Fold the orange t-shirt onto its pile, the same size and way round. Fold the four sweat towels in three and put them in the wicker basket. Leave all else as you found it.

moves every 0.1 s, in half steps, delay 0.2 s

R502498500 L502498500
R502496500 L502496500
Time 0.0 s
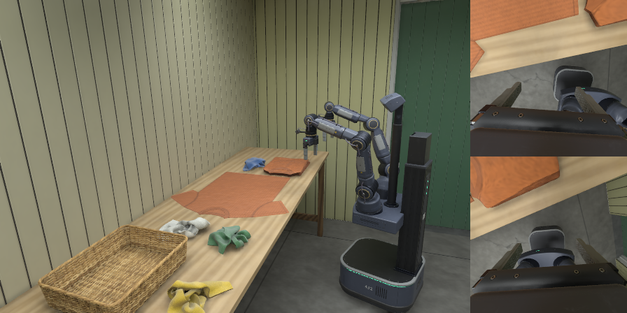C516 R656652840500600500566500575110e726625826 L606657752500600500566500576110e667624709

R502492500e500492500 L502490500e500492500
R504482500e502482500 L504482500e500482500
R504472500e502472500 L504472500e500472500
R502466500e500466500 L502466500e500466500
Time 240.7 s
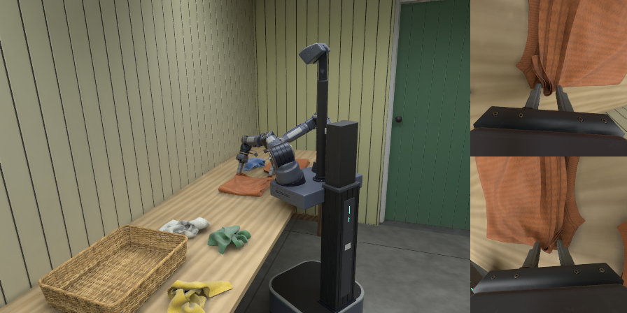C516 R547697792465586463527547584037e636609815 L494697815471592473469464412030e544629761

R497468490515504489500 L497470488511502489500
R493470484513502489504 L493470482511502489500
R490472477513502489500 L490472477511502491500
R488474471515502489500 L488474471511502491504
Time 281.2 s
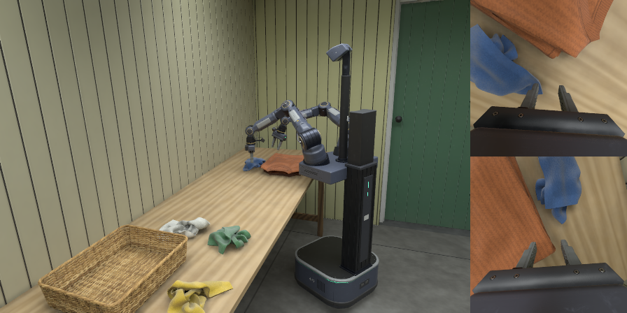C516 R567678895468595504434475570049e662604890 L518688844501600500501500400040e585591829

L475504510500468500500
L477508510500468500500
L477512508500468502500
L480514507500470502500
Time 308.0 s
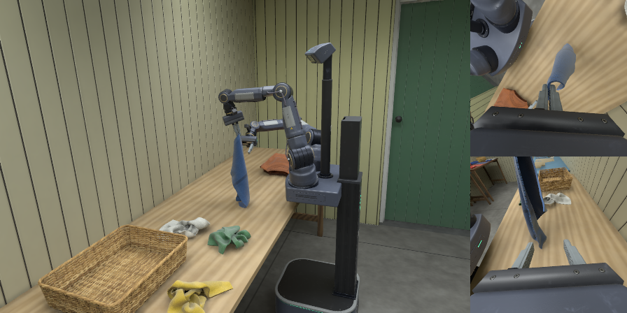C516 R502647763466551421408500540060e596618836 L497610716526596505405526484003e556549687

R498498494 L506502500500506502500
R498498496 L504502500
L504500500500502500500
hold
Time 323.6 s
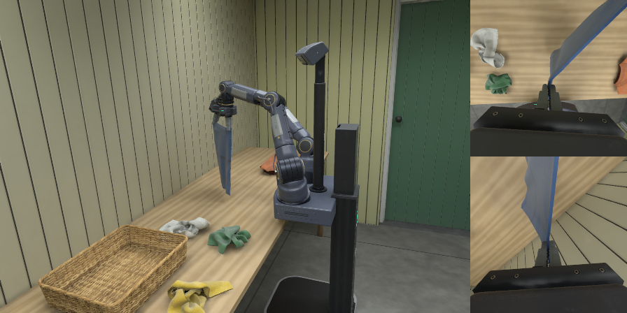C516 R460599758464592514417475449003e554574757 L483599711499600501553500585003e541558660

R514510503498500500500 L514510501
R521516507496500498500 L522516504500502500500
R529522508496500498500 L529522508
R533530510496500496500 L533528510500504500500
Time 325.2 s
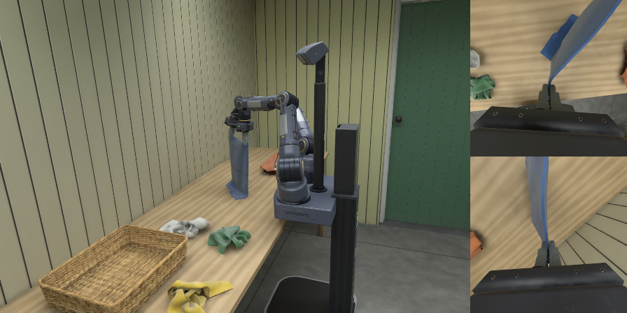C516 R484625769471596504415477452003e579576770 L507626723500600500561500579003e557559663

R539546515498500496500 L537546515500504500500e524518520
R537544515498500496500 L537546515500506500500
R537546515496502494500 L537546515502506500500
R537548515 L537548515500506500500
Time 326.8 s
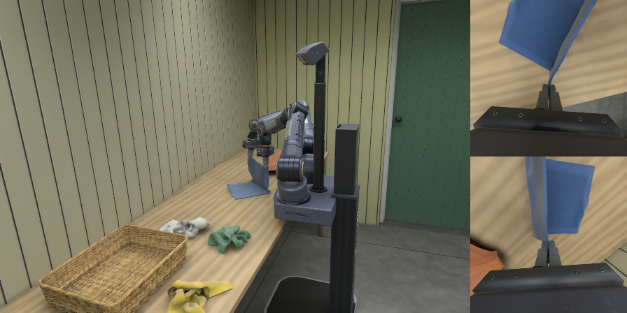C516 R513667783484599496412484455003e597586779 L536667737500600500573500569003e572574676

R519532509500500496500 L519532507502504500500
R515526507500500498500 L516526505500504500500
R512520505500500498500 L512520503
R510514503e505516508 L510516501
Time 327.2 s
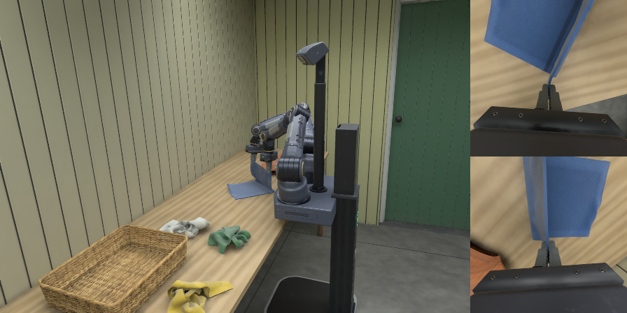C516 R518676786486599494412485455003e599590781 L541676740500600500574500567003e574579679

R506508500500500498500 L506510500
R504504498
hold
hold
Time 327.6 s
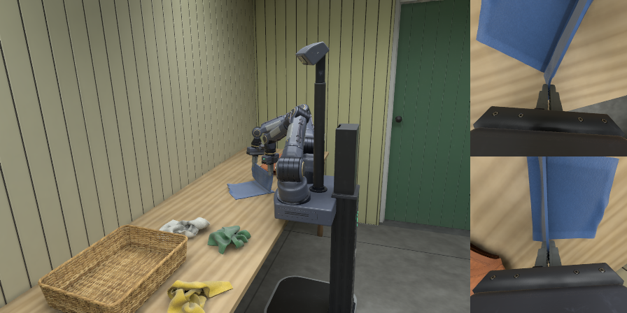C516 R520679787487599494412486455003e600593782 L543680741500600500575500566003e575581681

hold
L502498498
hold
R500496498 L502498498500502500500
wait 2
R500498496
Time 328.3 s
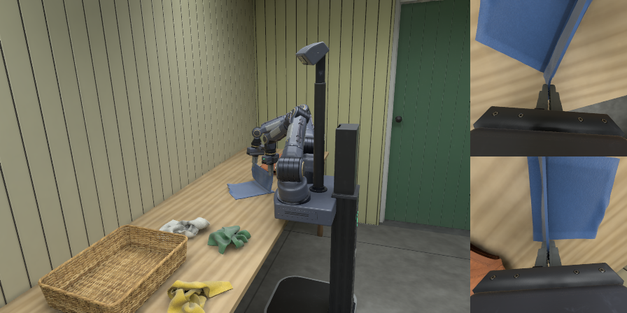C516 R520680787487599494412486455003e599593782 L543680741500600500575500566003e575581681

hold
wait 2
R508500503500502500500 L506500502
R519502511 L513502507
R527504518500504500500 L521506512500502500500
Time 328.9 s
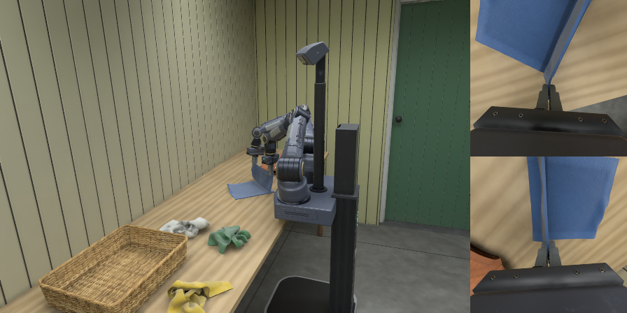C516 R519680786487599494412486455003e599593782 L543680741500600500575500566003e575581681

R530504520500504500500 L523506514502504500500
R532506522500504500500 L525506516502504500500
R532506522500504500500 L523504516500504500500
R530506520500504500500 L523506514500504500500
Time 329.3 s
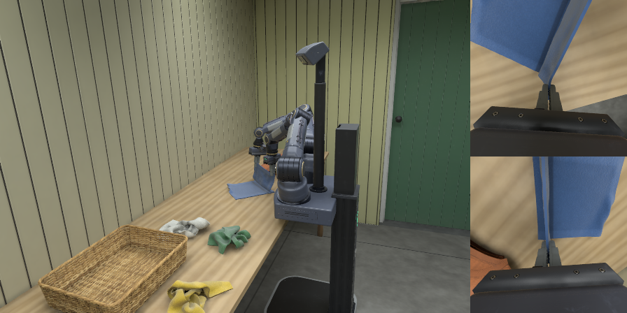C516 R524681790487599494411486457003e603592782 L546681743500600500576500565003e576583682

R527504518 L521506514
R521502512502502498500 L517504511
R513502507502502498500 L510502505500502500500
R502502502502502498500 L500502500
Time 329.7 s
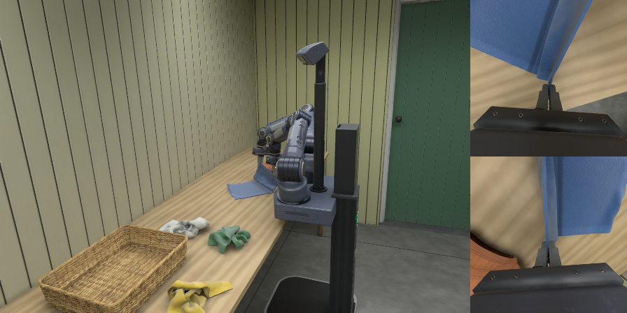C516 R530682794487599494410485460003e607592781 L551682747500600500578500563003e577586683

R492500497502502496500 L492502497502500498500
R481502493504500494500 L481504491
R475504492505500490500 L473506490504498498500
R473508490505500488500 L469510488502498498500
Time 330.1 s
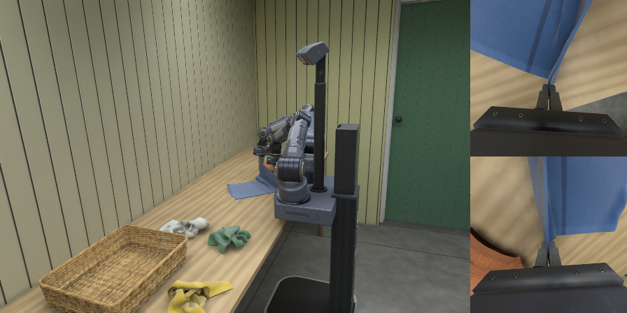C516 R531683796489599495409487461003e607592781 L551683748500600500578499563003e577587684

R471508488505500488500 L469510488502496496500
R473510490505500488500 L471512488504496496500
R475512490507500487500 L473514488
R477514490507500487500 L477516490506498496500
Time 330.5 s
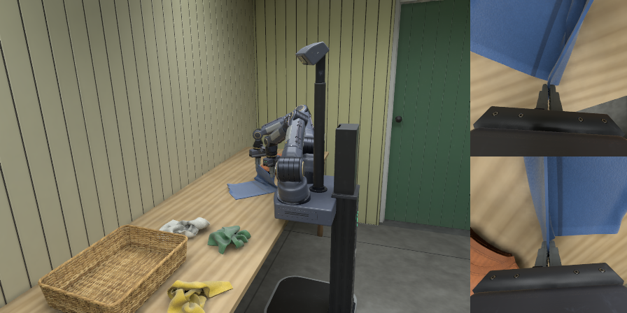C516 R525685794496600498408496460003e598594783 L545685747503600502577497564003e573586684

R477516490507500487500 L477516488508498493500
R477518490505500488500e454524505 L477518490507498491500e446486502
R477518490505500488500e454526505 L479520490507498491500e428482499
R479522490505500488500 L479524490507498491500e418484498
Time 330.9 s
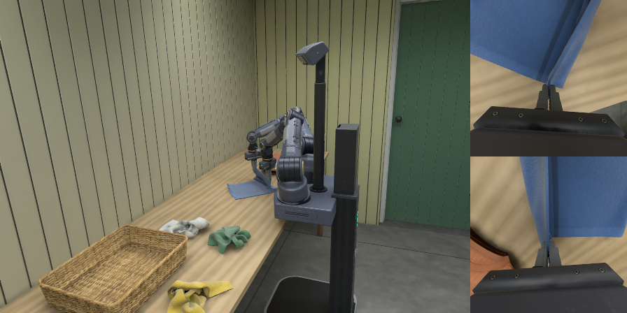C516 R520688792505600502408506460003e587596784 L540689745506600506575492565003e568585685

R479524490507500489500 L481522489509498491500e421490496
R481526489507500489500 L483524489509498491500e419496494
R481528489507500487500 L483526489507498491500e419502494
R483526491505500488500 L485526491507498491500e427508495
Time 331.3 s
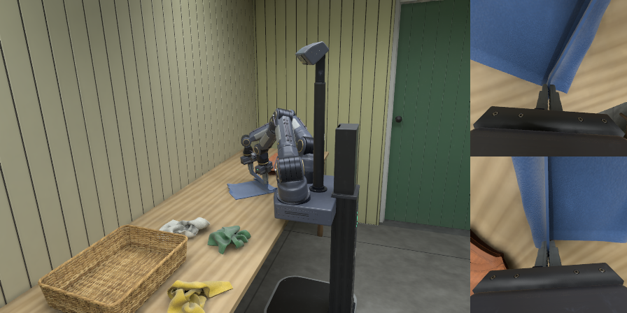C516 R515693791514599506409515461003e578601784 L535693743512599511574484566003e552582685

R487522493505500490500 L489522493507500491500e439510494
R494516494504500494500 L494514494506500494500e456508495
R496508496502500496500 L498508494e470506496
R498504496 L500504496
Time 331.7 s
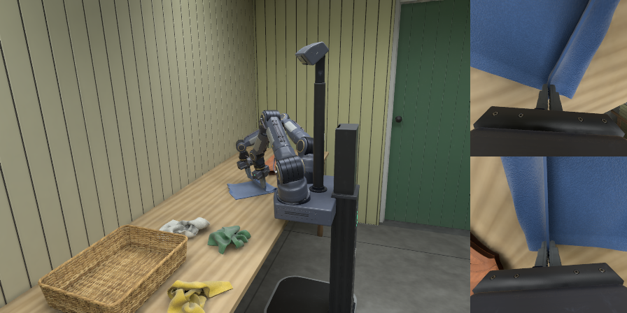C516 R512699789522597509411524461003e569606783 L532699742518597517572476565003e538582683

hold
hold
hold
hold
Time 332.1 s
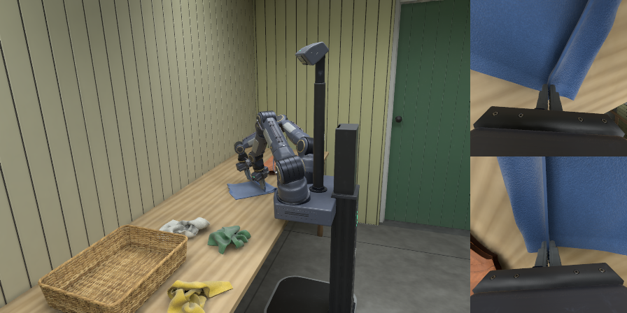C516 R511701789524597510411526461003e567607783 L531700741519597517571474565003e534583683

hold
L500498496
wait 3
R504492500500500502500 L502494498
R508486501 L504490498500500502500
R510478503498500504500 L508484499498500502500
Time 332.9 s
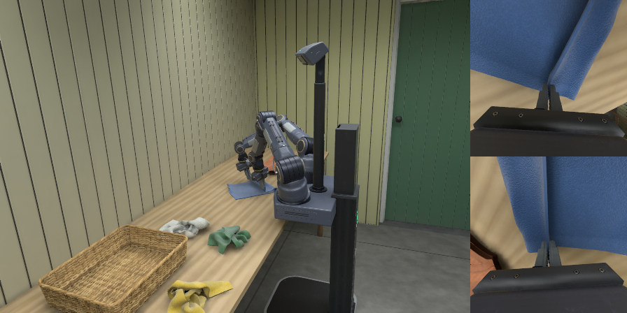C516 R511700789524597510411526461003e567607783 L531700741519597517571474565003e534583683

R512474503498500506500 L510478499496500504500
R518468503497500508500 L512474501494500504500
R522462504497500510500 L514470501494500506500
R525462506497500510500 L518468503494500506500
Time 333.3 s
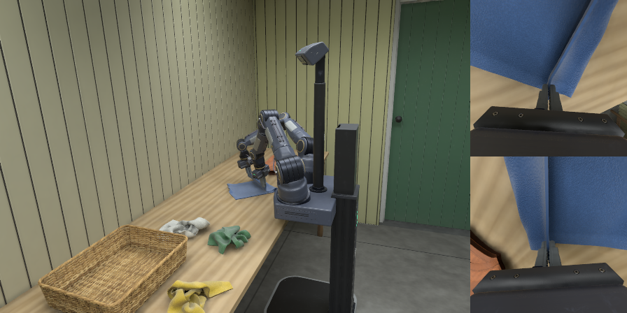C516 R513696790520598509410522461003e571604784 L532697742517597516572477566003e537581682

R525462508495500510500 L518468503494500506500
R527466508495500510500 L518472503494502506500
R527470508495500510500 L518474503492502507500e544498503
R529476508495500510500 L520476503492500507500e550502504
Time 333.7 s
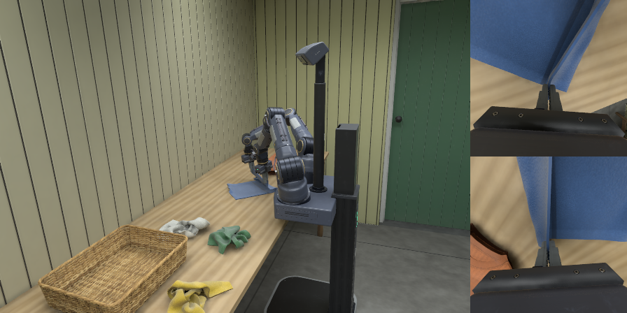C516 R518689791512599505409514461003e580598783 L536691743512599512573483566003e544579682

R527482508495500512500 L522480504492500507500e550504504
R529490508497500512500 L522484504495500508500e546508505
R529494510497502512500 L522488504495500508500e545512507
R529496510495502512500 L522492504492502507500e543516507
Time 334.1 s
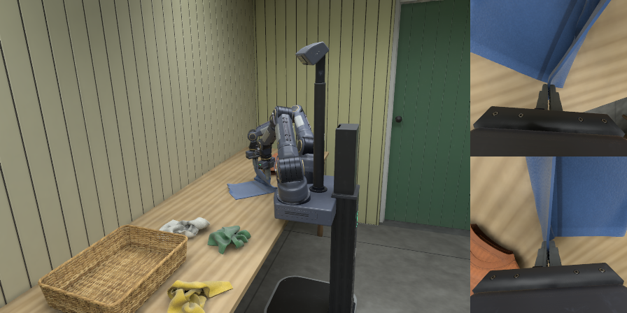C516 R524685793505600502408505460003e590593783 L540686744507599507574490567003e554578682

R529496510495504512500 L522494504492502507500e541518509
R531498510495504514500 L524496504494502506500e541520509
R531500510495504514500 L525498506494502506500e541522507
R533500510495504514500 L527498506495504508500e541526509
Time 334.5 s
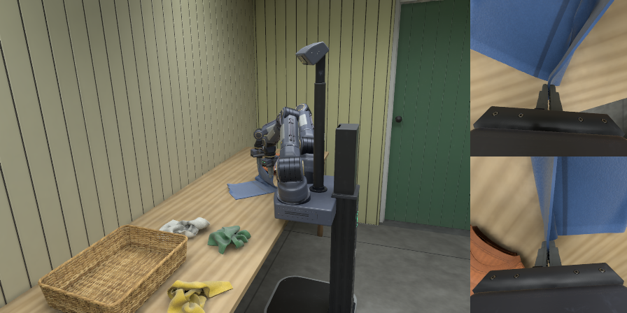C516 R529684796496600499408496462003e600592782 L544685746502600502575497566003e563581683

R531498510495504514500 L527498506493504509500e537526507
R533498510495506514500 L529496508492502507500e531524506
R533500512495506512500e552512492 L527496508494502506500e533526508
R533500510495504512500 L529498508494504506500
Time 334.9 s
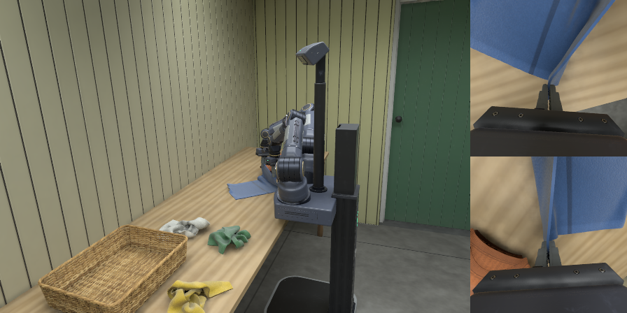C516 R536685798486599496407485465003e610591780 L550684748497600498576504564003e571585684

R535502509495504512500 L531498508495504508500
R533502510497504512500 L529498508494502506500
R531502508497504512500 L527498506494502506500
R527502508497504510500 L522498504494502506500
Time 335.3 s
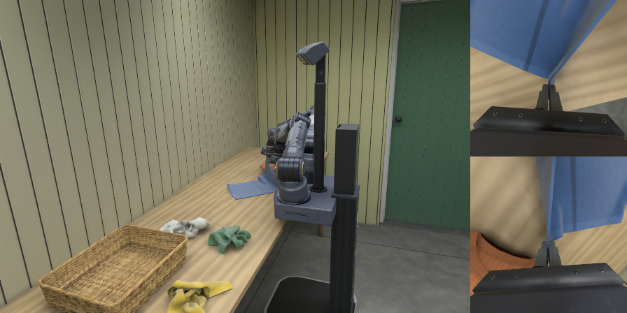C516 R543685800477597493408476469003e620593778 L556684750492599494577510562003e577590685

R525500506497504510500 L523498506e504516506
R521500507499502508500 L518498505498502504500e494508506
R516500505498502506500 L514498503
R510500503498500504500 L510498501498500502500
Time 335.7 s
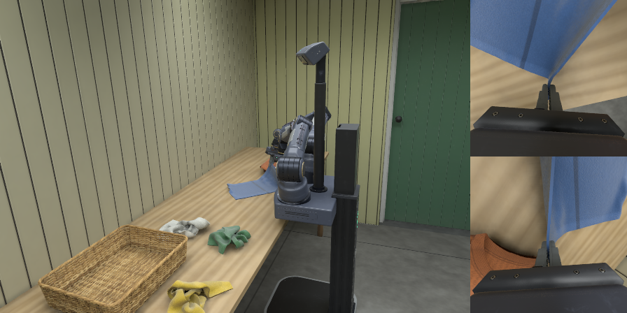C516 R548686802470595491409469472003e628595776 L560684752488599491578515561003e580594686

R508500501498500502500 L508498501498500502500e492508507
R506500500
L502498498
hold
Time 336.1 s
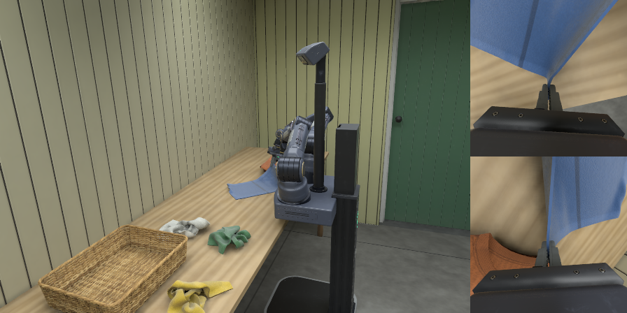C516 R551686803468594490410466473003e631597775 L562684753486599490578517561003e579594687

hold
R496496496 L496496494500500498500
R489492493502500498500 L491494493e502498498
R481488491504498494500 L487492491502500496500e504494496
R475486490503496492500 L485492489504500494500e504490494
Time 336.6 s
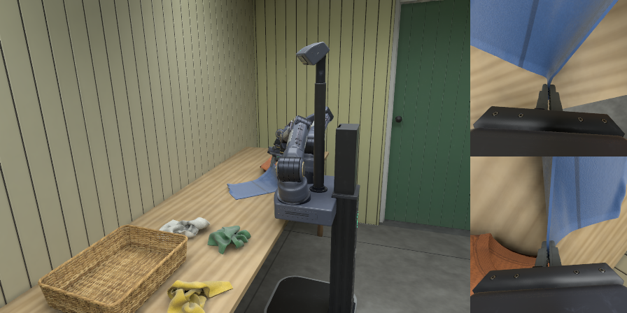C516 R550686803468594490410467473003e631597775 L562684753487599490578516561003e578594687

R469486488503496490500 L477490488506498494500e499484492
R465484487505494488500 L475490486507498491500e497482492
R461486485505494488500 L471492486507498491500e491480493
R463488485505494488500 L473496486505500492500
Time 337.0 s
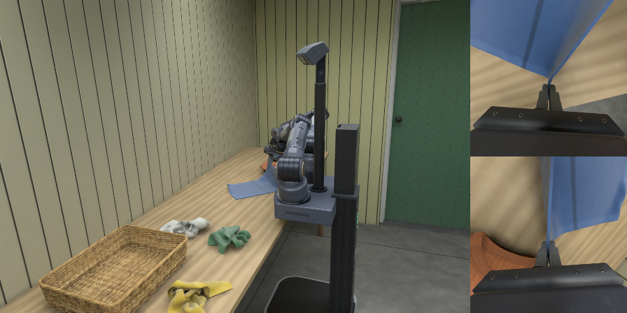C516 R545684801475596492409473470003e625594776 L558682751492599493578511562003e578591686

R465492485505494486500 L471500486505498492500
R467494486505494486500 L473504486507498491500
R465498487507496485500 L471506484507498491500
R467502484507498485500 L471510484506498494500
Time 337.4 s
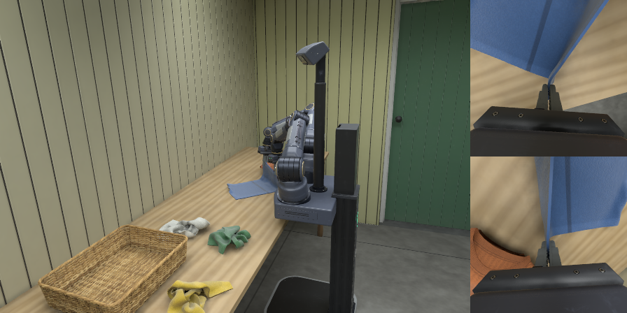C516 R537682798485599494408483465003e615591779 L552682749498600498578503563003e575587684

R469504484507498485500 L471512484506498494500
R469506486507498485500 L473514484505498492500
R469508486507498485500 L475514486507498491500
R471510486507498485500 L475514488507496491500
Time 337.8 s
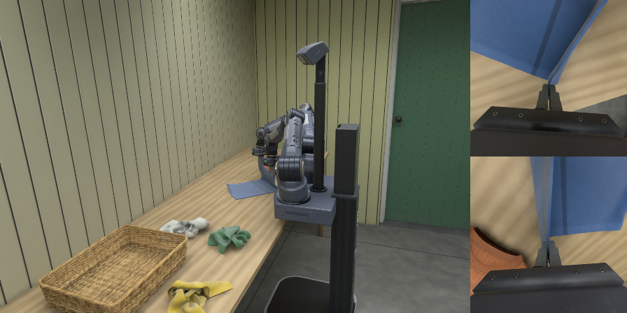C516 R530683796495600498407495462003e603591781 L545684746503600502577496564003e569583684

R471512486507498485500 L477516488506496494500
R471514486507498485500 L477518488506498494500
R471516488505498488500 L479518488506498494500
R473518488505498490500e452528506 L479520488506496494500e452496500
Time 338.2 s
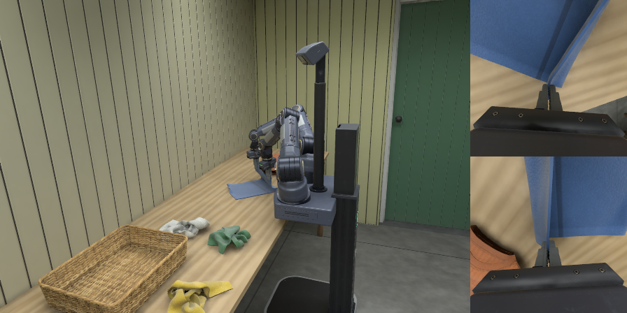C516 R523686793505600502408506461003e592593783 L540688744509599507575489565003e563582684

R473522488505500490500 L479520490506496494500e440496498
R473524488505500490500 L479522490506498494500e436498497
R475526490505500490500 L481524489506498494500e438502499
R477528490505500492500 L483524489506498494500e440504498
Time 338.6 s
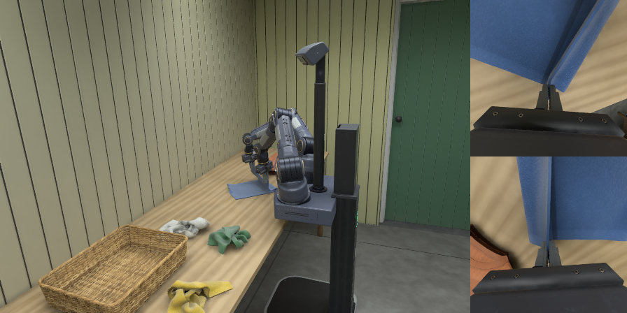C516 R517690791513599506409515461003e581598784 L536692743513599511573483566003e553581684

R479526490503500492500 L487520491506498496500e448506498
R481524491504500494500 L489520491506498496500e454508497
R485520493504500494500 L491516493504498496500e462510499
R490516495504500496500 L494512494502498496500e470508498
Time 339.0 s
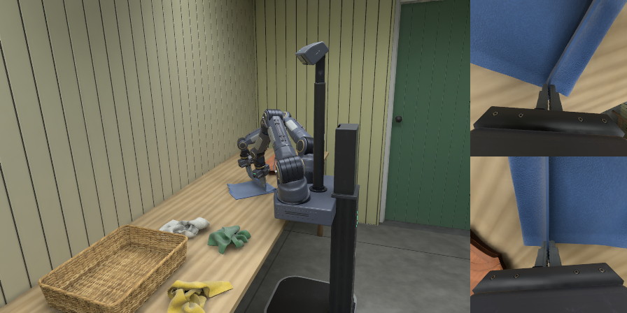C516 R512696789520598508410522461003e572603784 L532697741517597515571478566003e541581683

R492512497502500496500 L496510496502498498500e478508500
R496508496 L496506496e484506499
L500502496
R500500498502500500500
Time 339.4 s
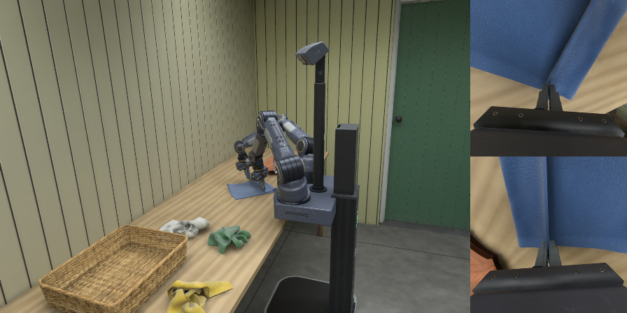C516 R510700789523597510411525462003e567606783 L530700741518597517570475567003e535583683

hold
R500498498
hold
R500496498500500500510 L500500496500500498510
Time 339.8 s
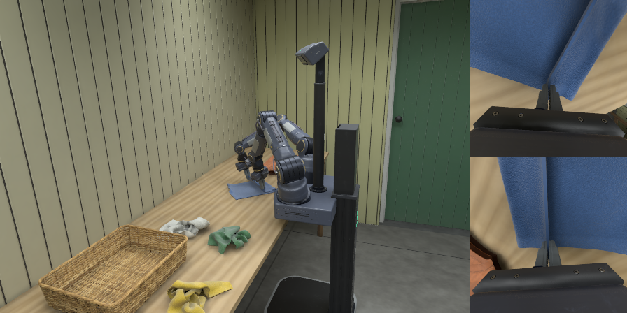C516 R510700788523597510411525462003e566607783 L530700741518597517570475567003e534583683

R500496498500500500504 L500500496500500498505
R498498496500498500510 L498498494502500500510
R496498496 L496496494
R496498494502500500510 L494496496502500500509
R496498494 L494498496
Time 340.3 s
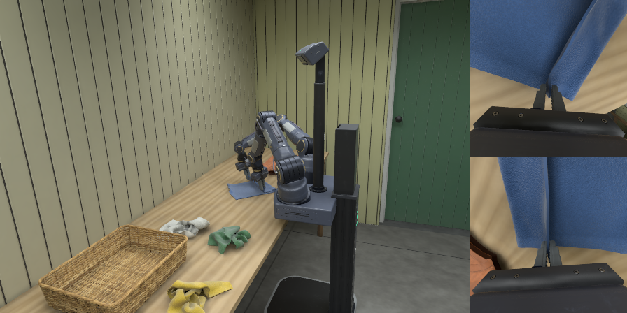C516 R510700788523597510411525461012e566607783 L530701740519597517570474567013e533583683

R496498494500498498525 L496498496500498500516
R496498494 L496498496
R487492491500500502505 L488494495500498500504e488500495
R467478484498500506500 L473486488496496502500e489494493
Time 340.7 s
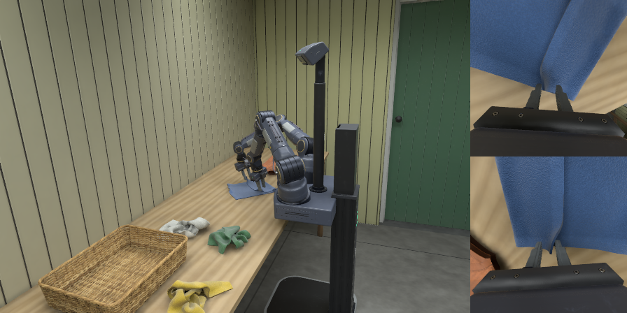C516 R508700788524597511412526461030e564607782 L529700740519597518570474567030e532582682

R450466478497500510504 L463478483494492506503
R444462472493502515500 L460472481494488506500
R444464470491504519504 L464472479492488507500
R442464470492504521500 L466470476492486507500
